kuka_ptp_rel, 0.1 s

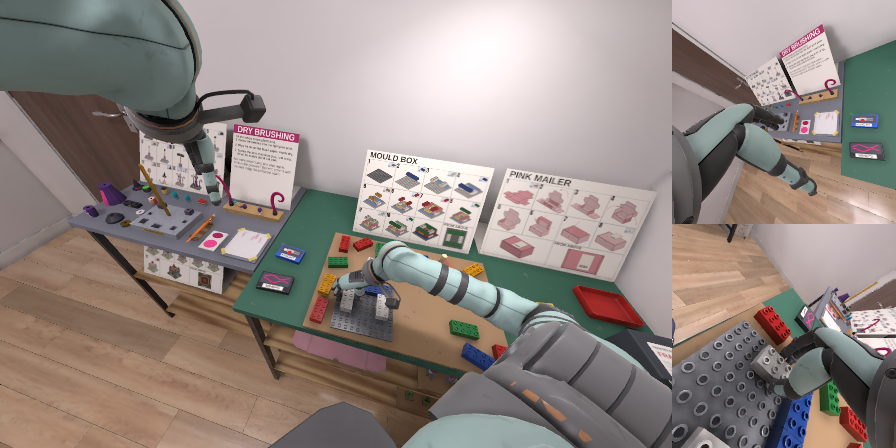R joints 1 55 -12 123 81 -70 2, 360 -264 31, 1 0 -100, 66 75 0, 25, tips 12 19 104, 17 57 105, 4 57 104. L joints 133 37 -91 94 119 -91 112, 473 -42 399, 0 0 -100, -100 0 0, 81, tips 13 10 103, 18 -89 104, 3 -90 105. Torso joints 261. Base. Camera 118 -45 594, 61 -41 -67, -52 -85 5

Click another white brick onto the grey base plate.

R: PTP_REL {A1 0.04, A2 0.47, A3 0.22, A4 0.60, A5 0.28, A6 -0.23, A7 0.65}
R: GRIP(12.7)
R: SET_thumb({thumb_x -1.0, thumb_y -9.1, thumb_z 2.0})
R: SET_index({index_x 0.0, index_y 5.6, index_z 1.0})
R: SET_middle({middle_x 0.0, middle_y 3.6, middle_z 0.6})
L: PTP_REL {A1 0.08, A2 0.11, A3 0.00, A4 0.22, A5 0.01, A6 0.00, A7 0.13}
